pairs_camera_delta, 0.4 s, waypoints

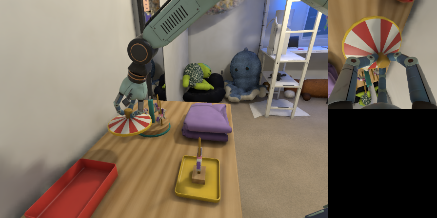R -131 10 666, -29 73 62, -74 -58 33, 24, tips 0 -19 146, 18 11 146, -18 10 146. Base. Camera 464, -7 -90 -43

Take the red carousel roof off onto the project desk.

position x=-2 y=+82 z=+17 rotation rx=-0.2 ry=-0.3 rz=+0.1 grip=-15 thumb thumb_x=+0 thumb_y=+26 thumb_z=-15 index index_x=-34 index_y=-20 index_z=-25 middle middle_x=+33 middle_y=-18 middle_z=-24 | base forward=+0 left=+0 turn_left=+0.0
